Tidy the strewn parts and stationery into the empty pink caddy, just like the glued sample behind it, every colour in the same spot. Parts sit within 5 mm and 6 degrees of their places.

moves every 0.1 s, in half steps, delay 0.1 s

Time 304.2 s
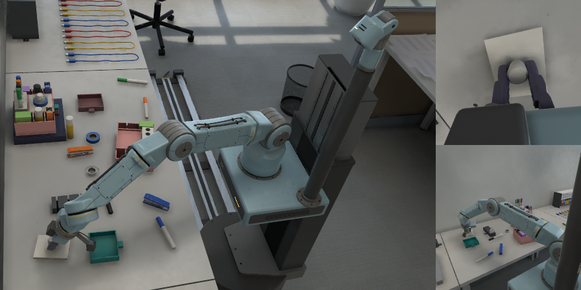C542 R426823468453588497492499600023e508743516

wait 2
R500486500
R500470504500502500500
R507450522498514497500
R514436541496526490500
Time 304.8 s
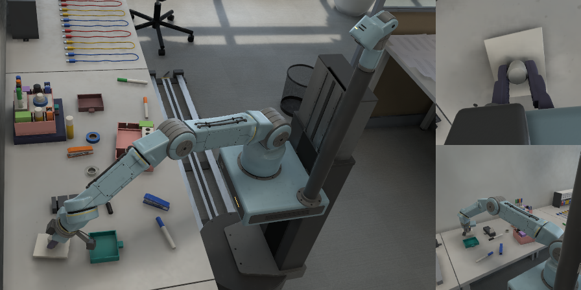C542 R426819469454589498494499600023e509738517

R523430568496534490500e510418539
R530436590496536490500e514408545
R534444604496538490500e521408548
R536452607499540491500
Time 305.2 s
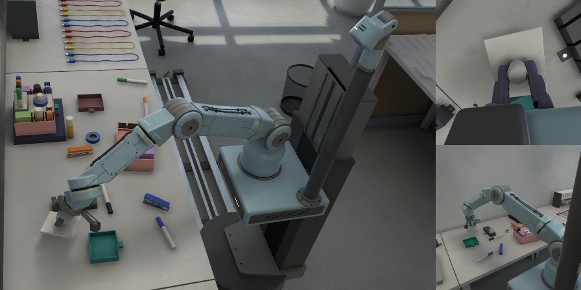C542 R431805485460591506519502598023e512719526

R538460610499540491500
R538462613500538493500
R538468613501538494500
R539472615501540494500
